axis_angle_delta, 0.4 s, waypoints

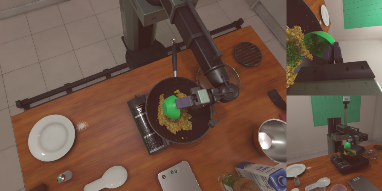R 663 -215 266, -22 -95 -21, -5 -20 98, 6. Camera 728 -420 840, -25 15 -96, 41 91 4

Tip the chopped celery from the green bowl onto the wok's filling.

position: 0.4 2.0 4.3; rotation: -0.97 0.24 -0.03 13.6; gripper: 0.0
